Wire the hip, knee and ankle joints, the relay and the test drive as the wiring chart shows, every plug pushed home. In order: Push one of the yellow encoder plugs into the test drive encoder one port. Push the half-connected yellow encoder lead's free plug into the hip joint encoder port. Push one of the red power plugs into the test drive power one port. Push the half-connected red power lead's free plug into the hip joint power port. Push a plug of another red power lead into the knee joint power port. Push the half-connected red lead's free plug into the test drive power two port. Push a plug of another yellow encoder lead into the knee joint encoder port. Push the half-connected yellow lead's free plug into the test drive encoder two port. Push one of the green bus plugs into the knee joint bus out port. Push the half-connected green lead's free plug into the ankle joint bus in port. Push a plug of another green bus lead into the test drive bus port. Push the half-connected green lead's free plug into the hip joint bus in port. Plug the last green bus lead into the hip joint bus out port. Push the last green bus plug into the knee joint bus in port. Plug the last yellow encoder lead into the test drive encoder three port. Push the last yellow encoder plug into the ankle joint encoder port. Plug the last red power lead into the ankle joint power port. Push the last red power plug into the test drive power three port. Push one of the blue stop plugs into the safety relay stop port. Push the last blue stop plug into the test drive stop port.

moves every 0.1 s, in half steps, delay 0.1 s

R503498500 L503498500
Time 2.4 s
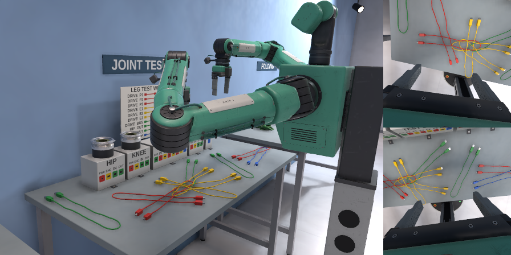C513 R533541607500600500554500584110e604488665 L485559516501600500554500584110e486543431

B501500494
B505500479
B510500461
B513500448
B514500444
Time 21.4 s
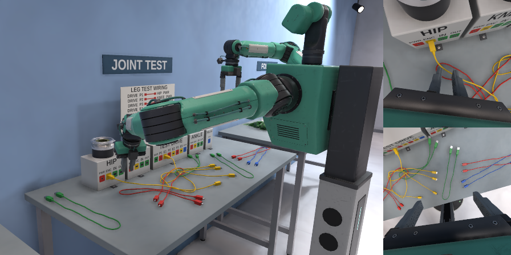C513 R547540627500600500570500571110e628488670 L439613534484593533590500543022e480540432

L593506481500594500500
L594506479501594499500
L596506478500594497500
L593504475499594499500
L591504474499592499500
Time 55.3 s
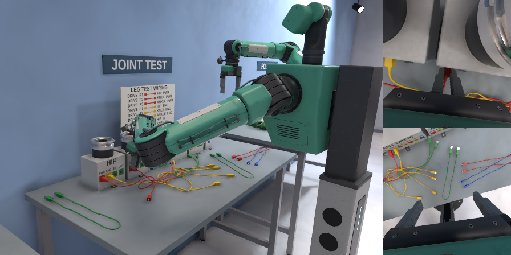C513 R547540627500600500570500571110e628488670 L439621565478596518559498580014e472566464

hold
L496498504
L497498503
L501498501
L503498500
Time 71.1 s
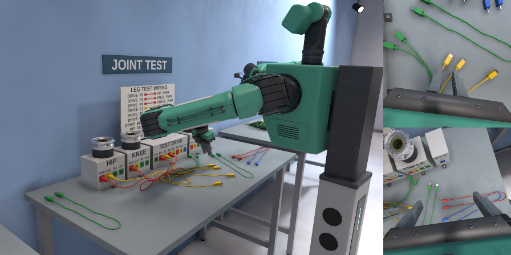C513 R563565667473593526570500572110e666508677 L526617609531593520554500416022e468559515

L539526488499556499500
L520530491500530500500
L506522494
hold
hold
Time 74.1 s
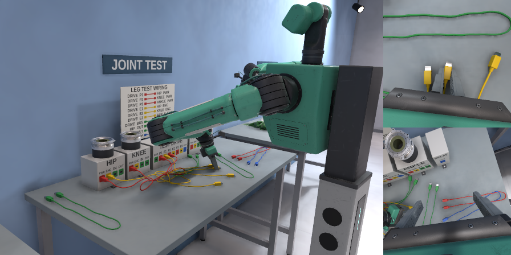C513 R563565667473593526570500572110e666508677 L534633606537592508521500402014e472565519

L486420489500486500500e477458484
L466420478500468500500
L437446462500442500500
L415472450500424500500
L407490444500420500500
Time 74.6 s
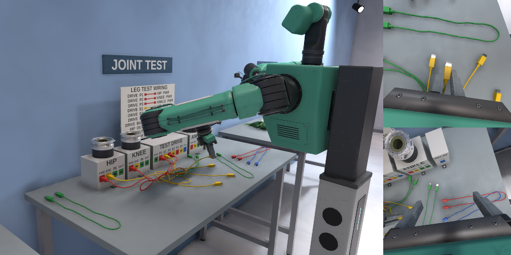C513 R563565667473593526570500572110e666508677 L526618602534593517544500410014e466558509

L405498446500418500500
L405500446500416500500
L405500446500416500500
L405498443499418501500e504484418
L404498441499418501500e507484426
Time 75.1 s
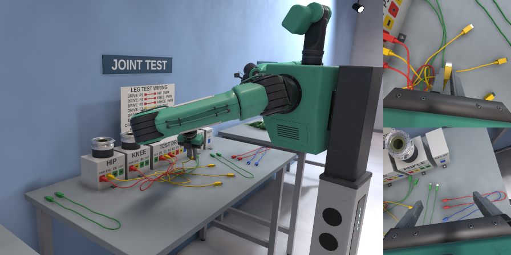C513 R563565667473593526570500572110e666508677 L502616588514593535594500465014e465555480

L404498441499418501500e508486433
L405500440500416500500e511492442
R501498499 L407500438500416500500e510490452
L404500439499416501500
L404502439499418501500
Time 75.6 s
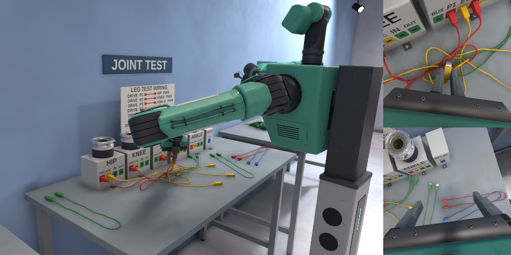C513 R562565667473593526570500572110e666508677 L473617571484593533589499546014e468551461

L410514455500432500500
L418534485500452500500
L437540509500474500500
L457530519
L475512515500498503500
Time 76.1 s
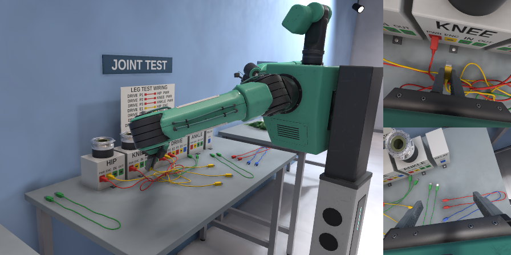C513 R562565667473593526570500572110e666508677 L452624565472593522559499581014e468554462

L492502506
hold
L501498499
hold
hold
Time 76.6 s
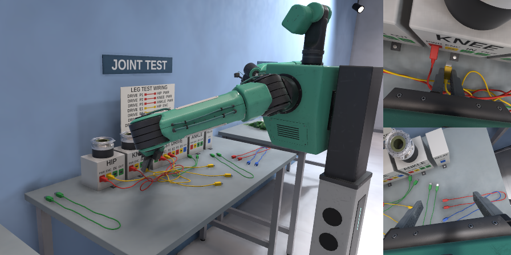C513 R562565667473593526570500572110e666508677 L450625567471593521559500581014e468555463

hold
hold
hold
L503498500
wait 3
L493494504
L483490509
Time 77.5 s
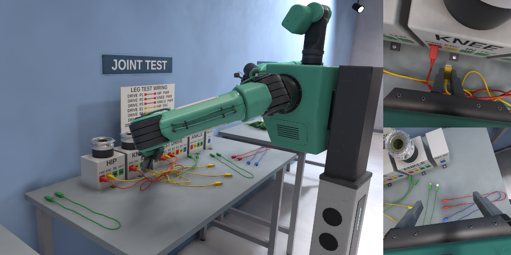C513 R562565667473593526570500572110e666508677 L450625567471593522559500581014e468555464

L479492513
L482496513
L485498510
L487498507e495494514
L489498506e496496513
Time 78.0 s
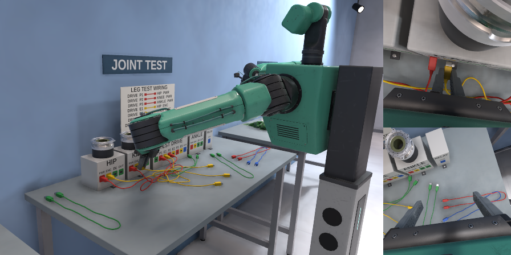C513 R562565667473593526570500572110e666508677 L445624571471593521559500581014e467555467

L492498506
L490498507
L489498509
L486498509
L486498509
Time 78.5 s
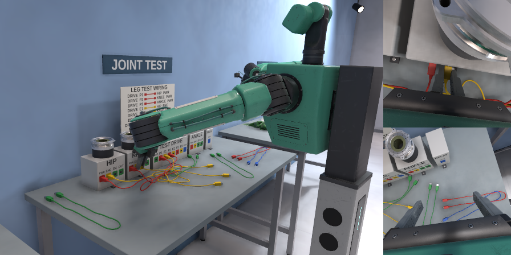C513 R563564666473593526570500572110e666508677 L443624572471593521559500581014e467555468

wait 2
L494498503
L496498502
L499498499
L501498499
hold
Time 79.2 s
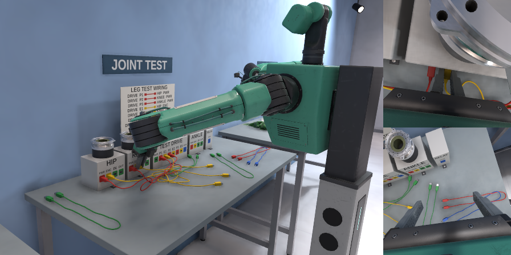C513 R562565667473593526570500572110e666508677 L443624572471593521559500581014e466555469

hold
L501498499501500499514
L501498499501500499508
hold
hold
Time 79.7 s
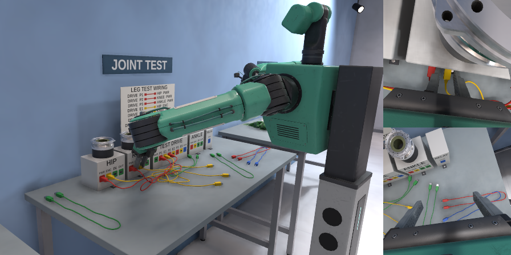C513 R562565667473593526570500572110e666508677 L443624572471593522559499581022e467555468

L504488496
L508472494
L525452491500506500500
L551442488500514500500
L574452501500532500500
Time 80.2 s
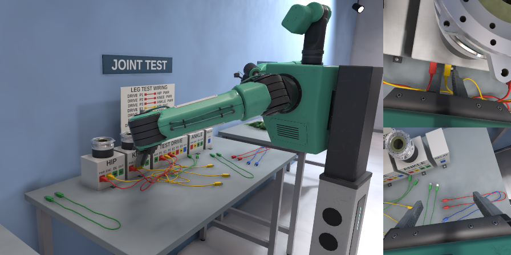C513 R562565667473593526570500572110e666508677 L446617571472593523561499579022e467552465

L593476533500556500500e495492511
L603496557500574500500
L603506566500580500500
L605508564500582500500
L603506563500580500500
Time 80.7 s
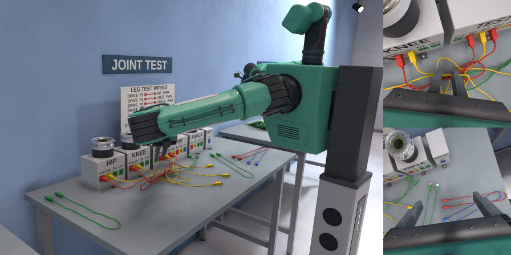C513 R562565667473593526570500572110e666508677 L471614582488593534594500533022e465553472

L606506563500582500500e492510570
L605506561500582500500
L603506560501582499500
L603506557501580499500
L603506557500580500500
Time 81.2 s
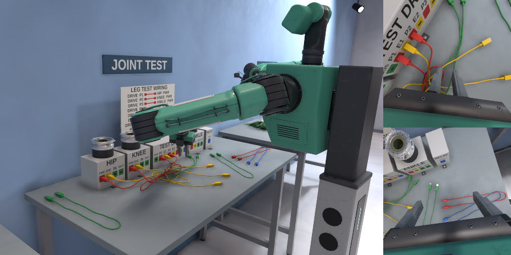C513 R562565667473593526570500572110e666508677 L495615597512593535594500467022e464555488

L603504557500580500500
L599508553501578499500e520506610
L589514546501570499500e525508601
L566522532500554500500
L537530516500532500500
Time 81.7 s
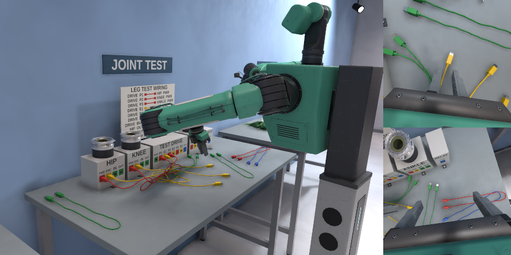C513 R563565667473593526570500572110e666508677 L521618612533593519551499414022e468558515

L514524505
L503512500503502500500
hold
L500498497500500500500
hold
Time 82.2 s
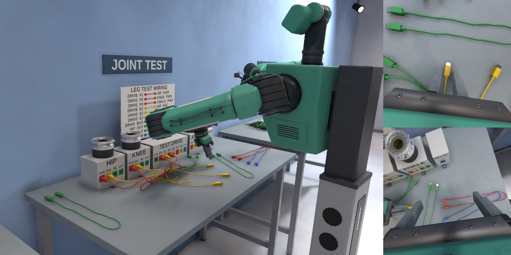C513 R563565667473593526570500572110e666508677 L526623614535593514538500407022e471561521

hold
L501510496500498500507
L503524494
L503538494503496500500
L503544494
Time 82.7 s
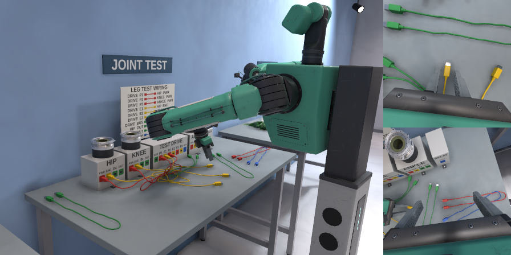C513 R563565667473593526570500572110e666508677 L526625614535593514538499408029e471562520

L503540494500498500500
L501528499
L501514499
hold
hold
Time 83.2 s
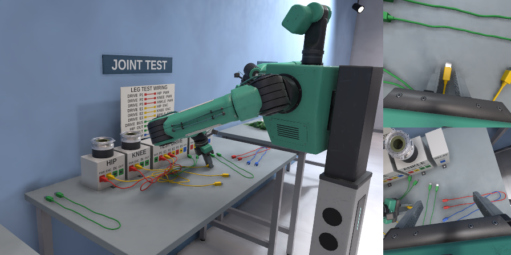C513 R563565667473593526570500572110e666508677 L527634614535593515540500408029e473567520

hold
hold
L497498497
hold
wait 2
L500498497500500500471
